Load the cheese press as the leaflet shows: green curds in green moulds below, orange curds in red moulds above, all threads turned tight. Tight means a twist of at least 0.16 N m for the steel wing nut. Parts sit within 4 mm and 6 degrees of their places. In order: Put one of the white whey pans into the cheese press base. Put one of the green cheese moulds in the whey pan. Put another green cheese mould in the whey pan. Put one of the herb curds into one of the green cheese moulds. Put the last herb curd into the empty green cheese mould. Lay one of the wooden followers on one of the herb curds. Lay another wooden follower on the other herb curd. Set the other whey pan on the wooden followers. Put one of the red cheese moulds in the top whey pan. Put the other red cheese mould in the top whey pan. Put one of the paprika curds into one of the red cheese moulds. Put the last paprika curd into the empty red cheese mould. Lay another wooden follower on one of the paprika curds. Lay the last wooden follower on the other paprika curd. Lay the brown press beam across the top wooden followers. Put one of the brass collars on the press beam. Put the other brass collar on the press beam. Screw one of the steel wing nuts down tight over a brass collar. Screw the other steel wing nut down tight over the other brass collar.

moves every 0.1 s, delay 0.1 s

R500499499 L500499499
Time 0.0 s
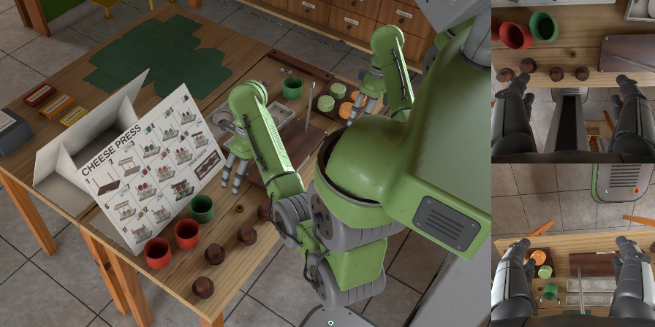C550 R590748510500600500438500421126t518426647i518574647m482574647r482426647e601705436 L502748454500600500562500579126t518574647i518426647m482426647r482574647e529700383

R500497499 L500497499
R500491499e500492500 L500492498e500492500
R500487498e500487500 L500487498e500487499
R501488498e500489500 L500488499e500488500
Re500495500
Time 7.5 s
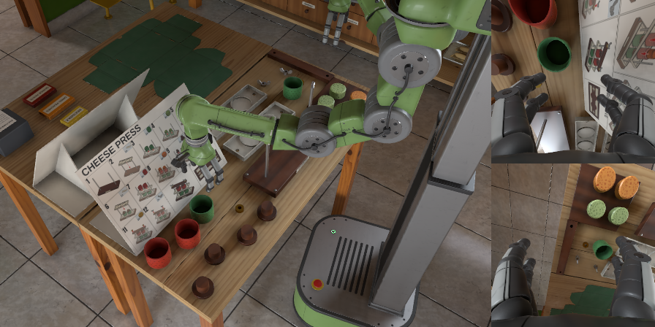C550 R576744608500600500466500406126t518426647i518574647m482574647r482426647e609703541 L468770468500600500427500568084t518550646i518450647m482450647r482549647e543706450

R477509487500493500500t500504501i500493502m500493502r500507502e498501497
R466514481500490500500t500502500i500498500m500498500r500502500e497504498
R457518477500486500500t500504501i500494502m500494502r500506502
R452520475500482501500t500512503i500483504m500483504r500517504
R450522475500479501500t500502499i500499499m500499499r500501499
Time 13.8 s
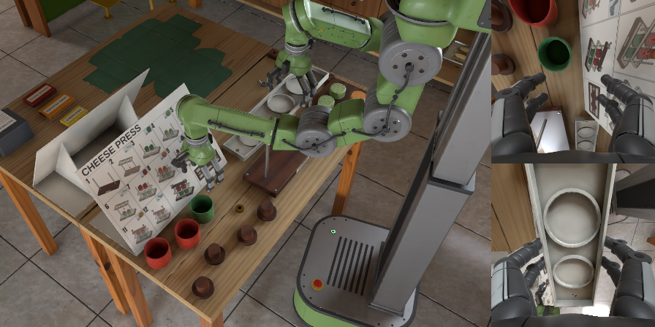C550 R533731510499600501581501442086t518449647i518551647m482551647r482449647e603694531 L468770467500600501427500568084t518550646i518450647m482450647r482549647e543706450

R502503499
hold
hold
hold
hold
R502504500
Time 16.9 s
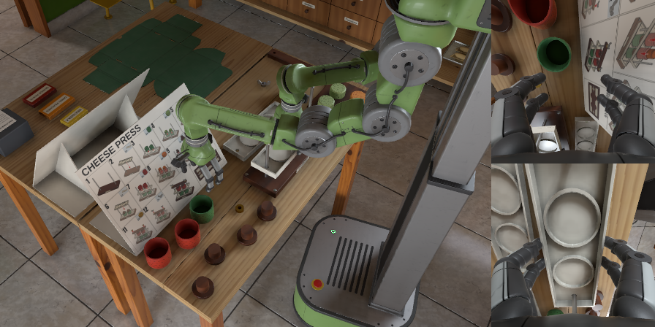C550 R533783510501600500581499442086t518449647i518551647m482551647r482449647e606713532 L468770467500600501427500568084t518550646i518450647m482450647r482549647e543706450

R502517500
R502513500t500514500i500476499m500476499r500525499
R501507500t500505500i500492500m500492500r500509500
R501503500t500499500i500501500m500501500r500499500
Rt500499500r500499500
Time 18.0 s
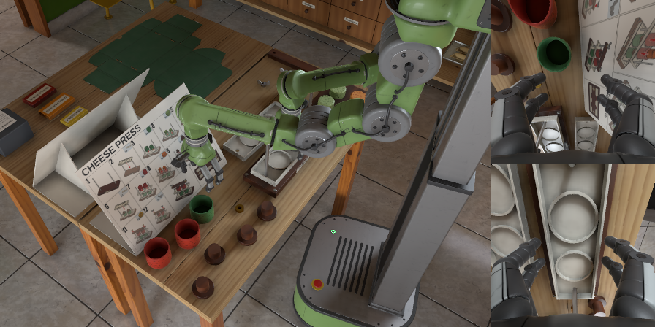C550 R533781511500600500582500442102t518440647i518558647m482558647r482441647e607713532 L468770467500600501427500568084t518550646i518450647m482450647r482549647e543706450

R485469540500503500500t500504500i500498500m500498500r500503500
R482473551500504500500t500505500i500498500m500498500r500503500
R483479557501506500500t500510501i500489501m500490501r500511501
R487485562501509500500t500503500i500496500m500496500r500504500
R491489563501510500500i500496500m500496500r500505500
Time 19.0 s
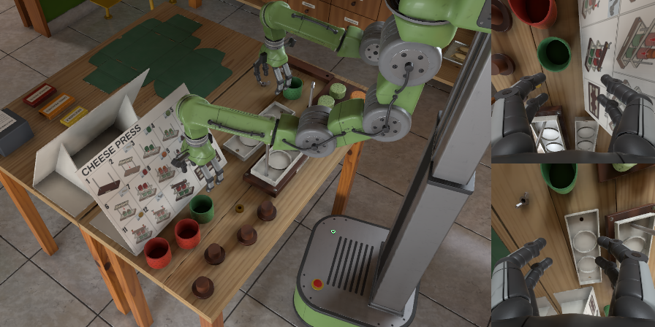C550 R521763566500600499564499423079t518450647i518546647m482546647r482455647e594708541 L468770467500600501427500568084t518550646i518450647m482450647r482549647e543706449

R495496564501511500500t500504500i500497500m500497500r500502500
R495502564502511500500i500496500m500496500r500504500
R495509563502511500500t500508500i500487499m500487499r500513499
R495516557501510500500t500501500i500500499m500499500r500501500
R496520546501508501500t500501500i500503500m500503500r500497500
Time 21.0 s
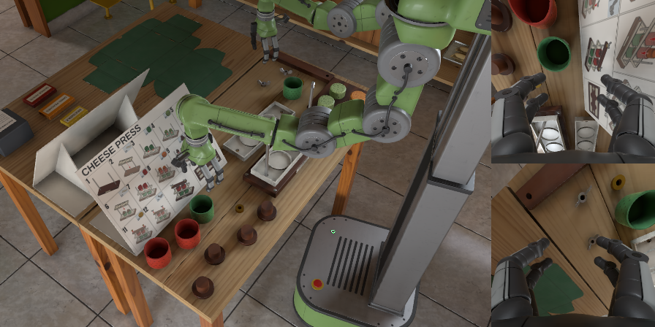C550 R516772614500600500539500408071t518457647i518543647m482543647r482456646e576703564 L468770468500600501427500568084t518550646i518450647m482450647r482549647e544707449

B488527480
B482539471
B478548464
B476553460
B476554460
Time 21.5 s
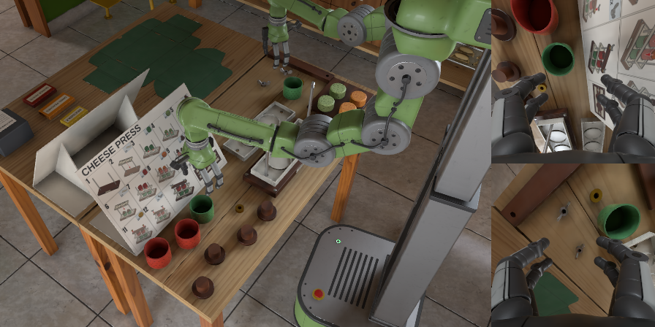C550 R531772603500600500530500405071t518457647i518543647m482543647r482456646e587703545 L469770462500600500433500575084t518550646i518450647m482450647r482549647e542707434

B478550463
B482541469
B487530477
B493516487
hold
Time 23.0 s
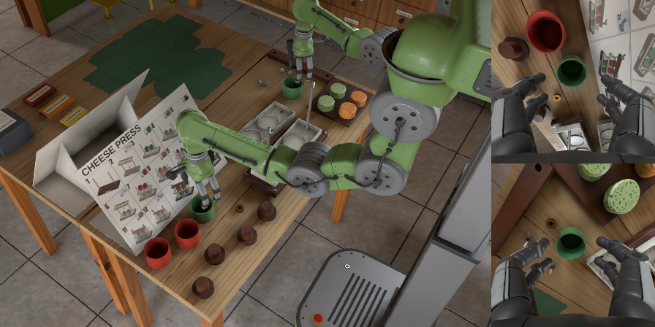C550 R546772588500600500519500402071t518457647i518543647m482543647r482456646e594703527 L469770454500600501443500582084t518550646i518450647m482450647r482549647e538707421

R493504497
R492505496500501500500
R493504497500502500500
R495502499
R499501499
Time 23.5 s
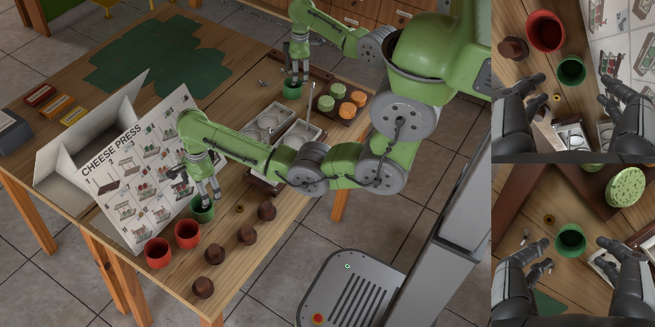C550 R543775587500600500517500401071t518457647i518543647m482543647r482456646e592702528 L469770454500600501443500582084t518550646i518450647m482450647r482549647e539707421

hold
R501499499
hold
hold
hold
R500507501 L500504495500498500500t500497500i500502500m500502500r500498500
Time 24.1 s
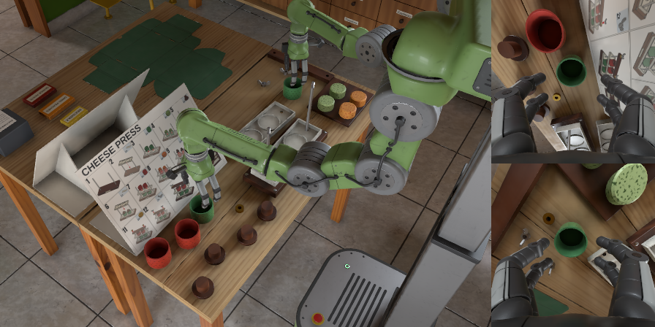C550 R543775587500600500517500401071t518457647i518543647m482543647r482456646e592702528 L469770455500600501443500582084t518550646i518450647m482450647r482549647e539707421

R499515502 L500509491500496500500t500495500i500505500m500505500r500495500
R499521502 L500511492500495500500t500488499i500516499m500516499r500484499
R500523501t500503500i500497500m500497500r500503500 L500509495500495500500t500496500i500503500m500503500r500497500
R501521500t500508500i500492500m500492500r500509500 L500505497i500501500m500501500r500499500
R501516499t500502500i500497500m500497500r500504500
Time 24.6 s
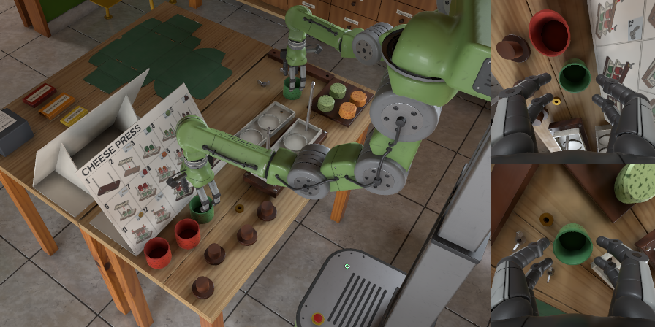C550 R542785588500600500517499401068t518458647i518542647m482542647r482457646e589702531 L468774452501600500437500578066t518541646i518459647m482459647r482540647e539708420

R501509499t500510499i500485498m500485498r500515499 L501500499
R500503499501500501500t500503500i500497500m500497500r500503500
Rt500505500i500499500m500495500r500500501
Rt500508499i500489498m500489498r500511498
Rt500517496i500475494m500475494r500525494
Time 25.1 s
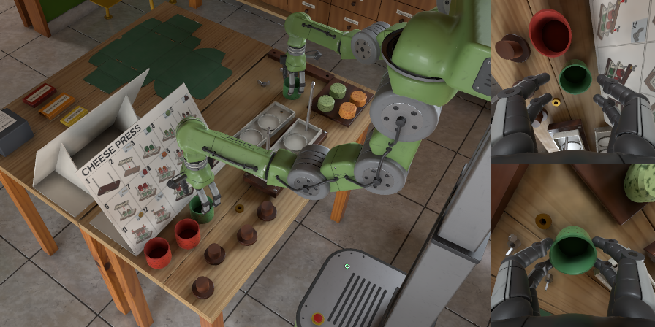C550 R542788588500600500517500401057t518463647i518537647m482536647r482463647e589702531 L468775452500600500437500578071t518543646i518457647m482457647r482543647e539708420

R501499499t500524493i500464489m500465489r500536488
R501492499i500466490r500534489
R501484496m500467490
R499473486m500468490
R496466473t499522494i500468490
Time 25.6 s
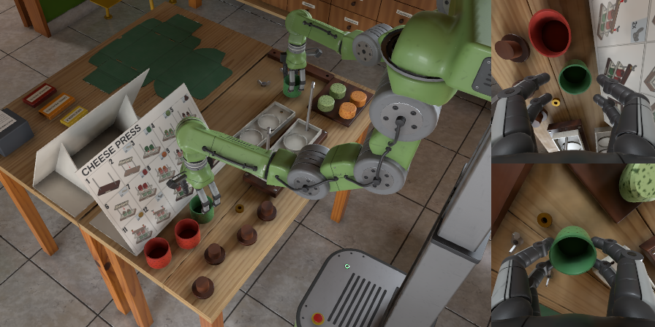C550 R542782586499600501517501401053t519465646i518534646m482533646r482466646e591703527 L468775452500600500437500578071t518543646i518457647m482457647r482543647e539708420

R494464459
R492466449
R491469444499499499500m500469490r500532489
R491471442
R492473442
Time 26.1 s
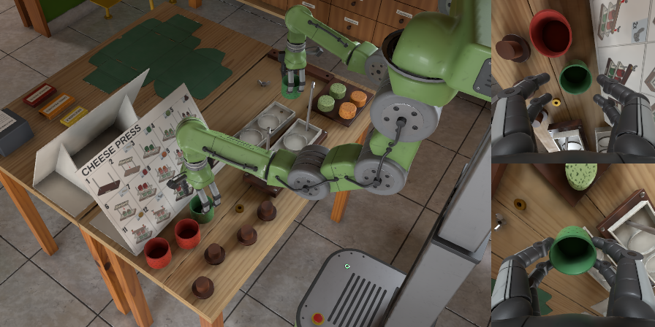C550 R537765560499600502517502402053t519465646i518534646m482534646r482466646e598706510 L468775451500600500437500578071t518543646i518457647m482457647r482543647e539708420

R494475442
R499481440
R504489440
R509505445499501500500
R511520454
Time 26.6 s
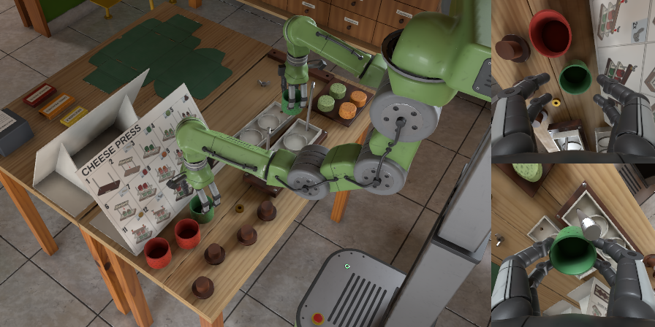C550 R538758530499600502517502401053t519465646i518534646m482534646r482466646e608705496 L468775451500600500437500578071t518543646i518457647m482457647r482543647e539708420

R510534468
R507540481
R504533491
R502521497
R501510499
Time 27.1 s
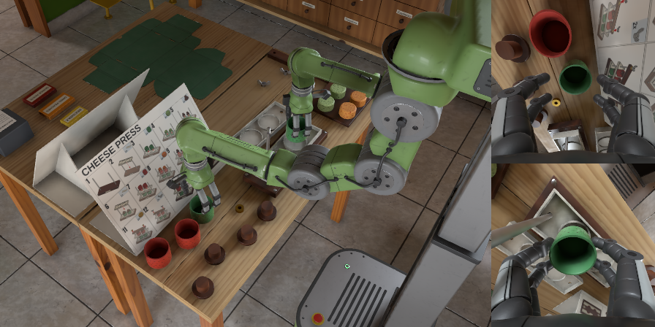C550 R540774520500600501517501401053t519465646i518534646m482534646r482466646e613711493 L468775452500600500437500578071t518543646i518457647m482457647r482543647e539708420

L501499499
hold
hold
hold
hold
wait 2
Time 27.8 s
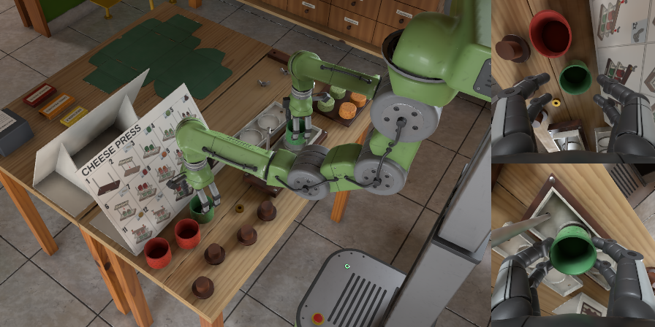C550 R540775520500600501517501401053t519465646i518534646m482534646r482466646e613711493 L468775451500600500437500578071t518543646i518457647m482457647r482543647e538708420

hold
R502499500
hold
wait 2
R500506499 L501507502
R500511499 L501515504
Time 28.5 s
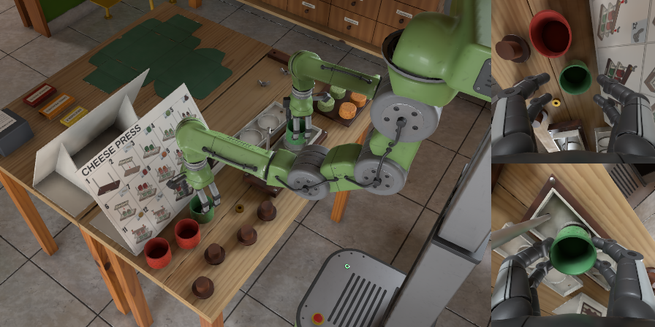C550 R541775520500600501517501401053t519465646i518534646m482534646r482466646e614711493 L468775451500600500437500578071t518543646i518457647m482457647r482543647e539708420

R501513500i501468490m501469490r501532490 L501522504
R501512500t499516497i501476494m501476494r501524494 L501524503500499501500t500497500i500503500m500503500r500497500
R501508499t500506499i500491499m500492499r500509499 L501522502t500492500i500508500m500508500r500492500
Rt500499500i500501500m500501500r500499500 L501516500t500499500i500502500m500502500r500498500
Rt500499500i500501500m500501500r500499500 L501509499t500493499i500511499m500511499r500489499
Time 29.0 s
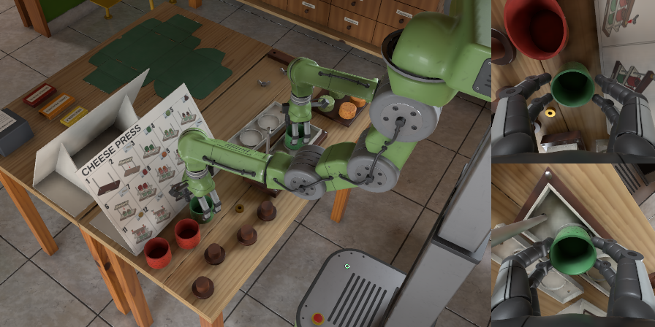C550 R540781520500600501516501401055t519464646i518535646m482534646r482465646e613712493 L468787453500600500436500577062t518539647i518461647m482461647r482539647e537710421

R502499500499500500500t500499500i500502500m500502500r500499500 Lt500498500i500502500m500502500r500498500
R501494500t500498500i500502500m500502500r500499500 L501500500t500495500i500505500m500505500r500495500
R500486500t500495500i500505500m500506500r500494500 Li500505499m500506499r500494499
R500472501t499489500i500510500m500511500r500489500 Lt500488498i500519496m500520496r500481496
R499460504500501500500t499497500i500504500m500504500r500496500 Lt500479495i500532491m500532491r500469491
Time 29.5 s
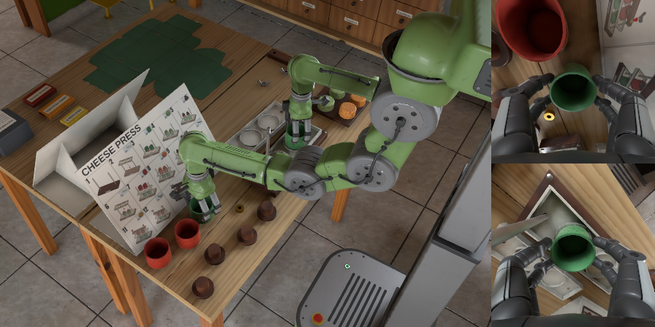C550 R540775520500600500517500401067t519458646i518541646m482541646r482459647e613711493 L468788453500600500436500577055t518536646i518465646m482464646r482535646e537710421

R496454514500504500500t500497500i500504500m500504500r500496500 L502494500t500476494i500535489m500535489r500465489
R492453527500508500500t500502500i500499500m500499500r500501500 L503487502
R490459540500511500500e474486518 L507480511500501500500i500532490
R492468550500512499500 L514476522500502500500m500533490
R501480555500510499500t500505500i500493500m500493500r500507500 L522473535500503500500t500478494m500532490r500467489
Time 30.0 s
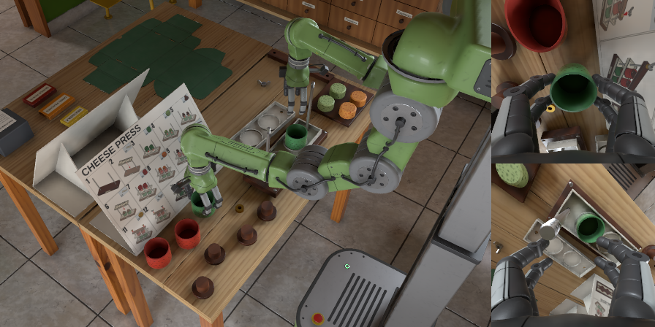C550 R536753536499600500502500400071t519456646i518543646m482543646r482457647e604703500 L471781458500600501437499578053t519535646i518466646m482466646r482535646e540709422

R512489557500508500500t500502500i500498500m500498500r500502500 L527471544500503500500
R525497554501504500500t500505500i500493500m500493500r500507500 L531471548500503500500
R535503549501499500500t500510499i500486498m500486498r500514498 L532474549500503499500t499479494i500531490m500531490r500468490
R543508542501495500500t500502500i500497500m500497500r500503500 L534479550500503499500
R546510538501493500500t500500501i500501500m500502500r500499500 L535483550500504499500
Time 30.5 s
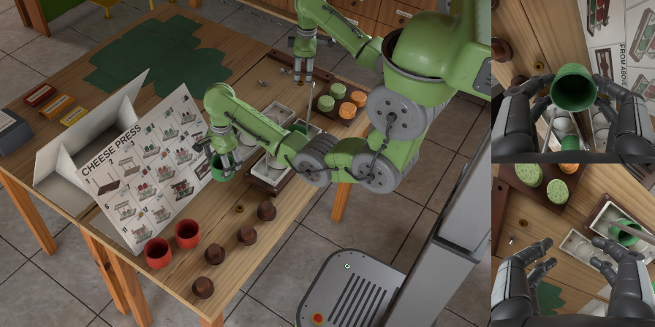C550 R549752564499600499498499400050t519466646i518532645m482531646r482469646e603702510 L487768483499600500442500581053t519535646i518466646m482466646r482534646e544707431

R549515534501492499500t500497501i500506501m500506501r500494501 L538487549500505499500
R550518531501491499500r500497500 L541489546501505500500
R549523527501492500500r500499500 L546492541501507500500
R547528524501493500500 L548495533501509499500
R539532518501494500500 L546503518500513499500
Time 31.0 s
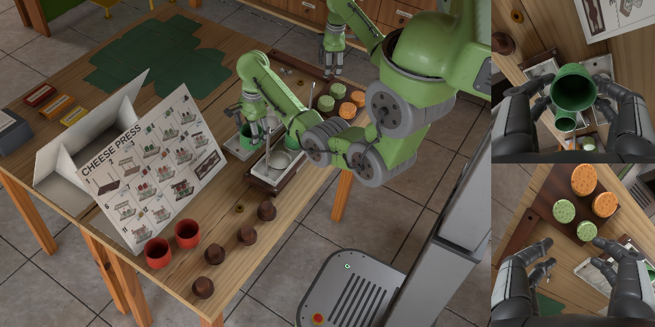C550 R575763580499600499512499401059t519462647i518537646m482537647r482463646e611708513 L509763507499600500452500588053t519535646i518466646m482466646r482534646e550704441

R528532513502495499500 L541511501500516500500
R515526506502497499500 L534520485501519499500
R506517501 L526525477501519499500
R501509497 L517522479500514499500
R500503498 L509515487500508500500
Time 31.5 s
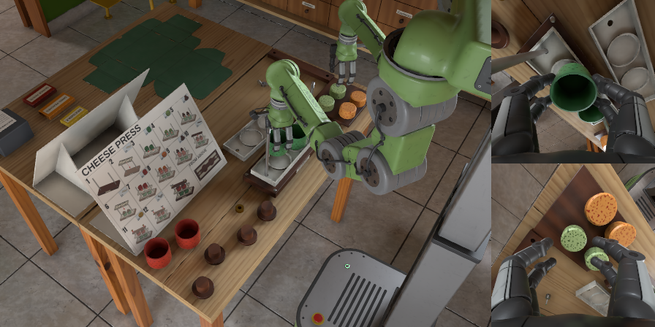C550 R583775584500600500517500401059t519462647i518537646m482537647r482463646e613711513 L526773501500600500480500598053t519535646i518466646m482466646r482534646e559710432

L503507494
hold
L500500499
hold
hold
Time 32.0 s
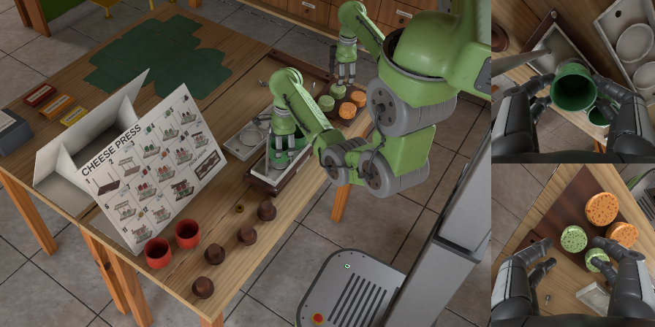C550 R583776585500600500517500401059t519462647i518537646m482537647r482463646e613712513 L527775500500600500483500599053t519535646i518466646m482466646r482534646e560711430

hold
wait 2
R500499498
L500499498
hold
hold
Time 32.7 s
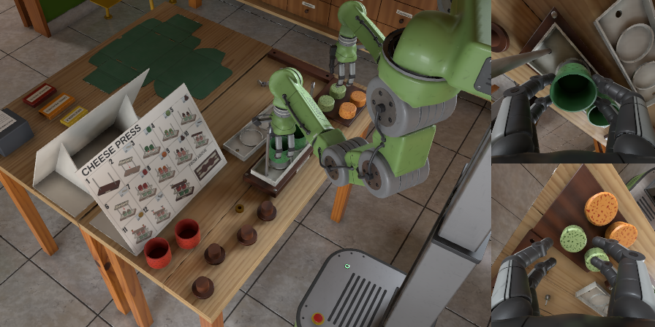C550 R583776584500600500517500401059t519462647i518537646m482537647r482463646e613712513 L527775500500600500483500599053t519535646i518466646m482466646r482534646e560711430

hold
R500506498 L500505499t499482496i501526493m501527493r501473493
R500515498 L500511498t499485496i501523494m501523494r501476494
R500522499 L500514498t499487497i501520495m501520495r501479495
R500525499t500503499i500497500m500497500r500503500 L501513498t500490498i501514497m501515497r501485497
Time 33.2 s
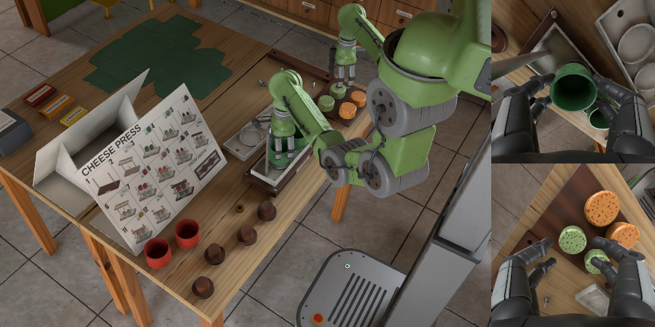C550 R583780584500600500517500401059t519462647i518537646m482537647r482463646e613713513 L527778500500600500483500599053t518535646i518466646m482466646r482535646e560712430

R500522498t500509500i500492500m500492500r500508500 L500507499t500496500i500505500m500505500r500495500
R500515499t500512500i500488500m500488500r500512500 L500502499t501500500i500499500m500500501r500500501
R501508499t500512500i500488500m500488500r500512500 Lt500501500m500499500r500501500
R501503499t500502499i500496499m500496499r500504499 L501499498t500502500i500499500m500499500r500501500
Rt500504498i500492498m500492498r500506498 L501493498t500502500i500498500m500498500r500502500
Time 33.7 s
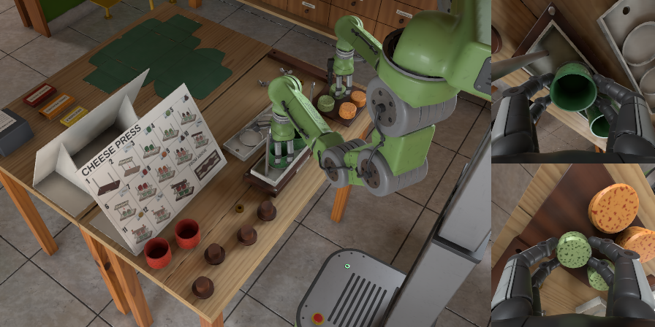C550 R582789584500600500517500401042t519472647i518530647m482530647r482472647e613714514 L526781500500600500483500599057t519537646i518464646m482464647r482537647e560712430

Rt500507497i500487496m500488496r500511496 L500485499t500505500i500494500m500494500r500505500
Ri500488497r500511497 L500479500t500509500i500489500m500491500r500510500
R500499499 L499478502t500507500i500491500r500508500
R500493498i500490498m500490498 L494478510500501499500i500495500
R498485497 L486477519t500499500i500501500m500500499r500499500
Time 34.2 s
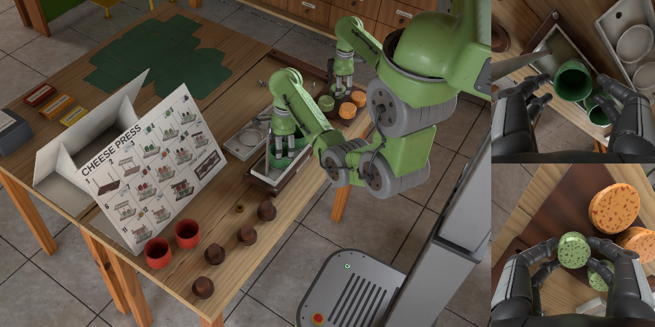C550 R582789584500600500517500401039t519472646i518528646m482527646r482473646e613714514 L526773500500600500483499599074t519545646i518455647m482456647r482545647e560711430

R489474493500503500500m500491498 L476474526500501500500m500501500
R478467486500505500500 L468470528500502500500t500497500i500503500m500502500
R466465478500507500500 L464472514500503500500t500496500i500505500m500505500r500496500
R457468472500509500500e489495494 L465477494500503500500t500493499i500510499m500510499r500491499
R453472467499510500500 L468484471501503501500t500499500i500501500m500501500r500499500
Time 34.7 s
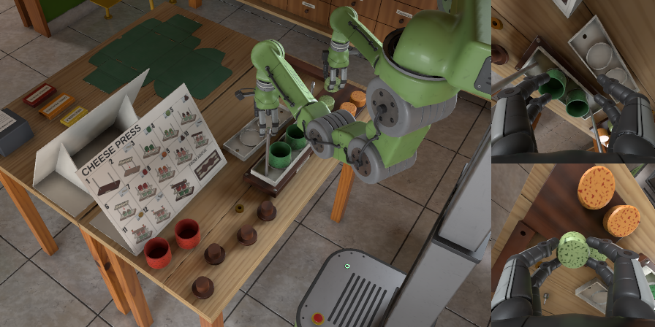C550 R571775578500600501509501400039t519472646i518527646m482527646r482473646e611711510 L511759511501600500487500599068t519542646i518458647m482458647r482543647e548701444

R452475464499511500500 L471489453501504501500t500495500i500506500m500506500r500494500
R453478461499510501500 L475494442500504500500t500500501i500499500m500499500r500501500
R455480459499508501500 L479497438499503500500t500497500i500502500m500502500r500498500
R459482456499506500500 L482501436499502500500t500497500i500505500m500505500r500495500
R463484452499504500500 L483503436499502500500i500502500m500502500r500497500
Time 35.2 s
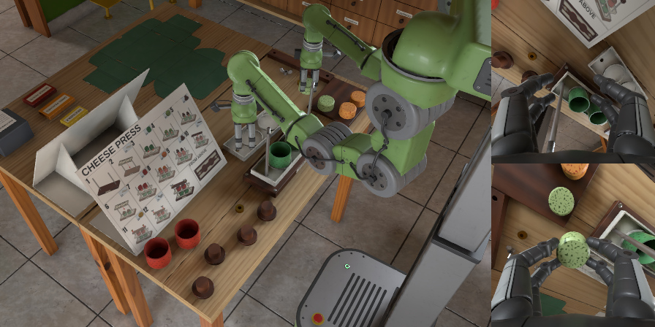C550 R547763558500600501492501400039t519472646i518527646m482527646r482473646e604707506 L497754485500600501493499600060t519538647i518463646m482462646r482538647e550703427

R467486447499500501500 L484505436499503500500t500497500i500504500m500504500r500495500
R472488444499496501500 L486506435499503500500t500493499i500509498m500509498r500490498
R478492441499492500500 L487507434499503500500t500499500i500502500m500502500r500498500
R483497440499490500500 L488508435499503501500t500495499i500507499m500506499r500494499
R487505439499489500500 L487511436499503501500t500500501i500498501m500498501r500502501
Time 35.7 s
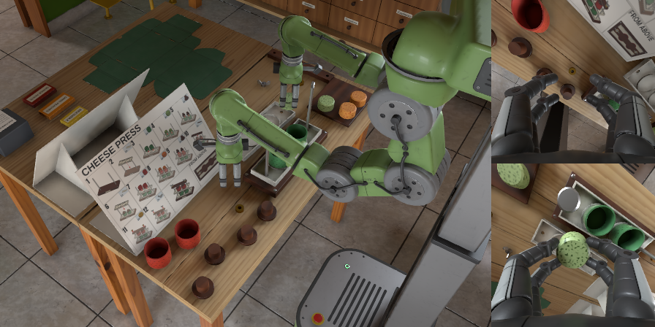C550 R531757529500600501498501400039t519472646i518527646m482527646r482473646e602705497 L488757451500600502498498600047t519532646i518470646m482470646r482530646e556705413

R489512440499489500500 L487515438499503500500t500498501i500500501m500500501r500499501
R492518447499489500500 L487521440499503500500t500498500i500503500m500503500r500496500
R495521457499491501500 L488527442498503500500t500494498i500510498m500510498r500490498
R498519471499495501500 L488529443498504501500t500499500i500500501m500501500r500501500
R499514485 L490529443499504501500i500497501m500497501
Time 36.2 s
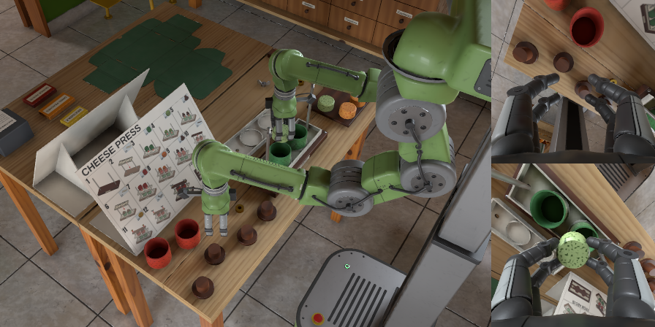C550 R527765502500600501515501401039t519472646i518527646m482527646r482473646e603707491 L481768419501600501504499600037t519528646i518475645m482475645r482525646e557708407

R500507495499499500500 L492523446499504501500r500506501
L494516451499503501500
L496509464499502501500
R502499500500500501500 L497504477
L499501489
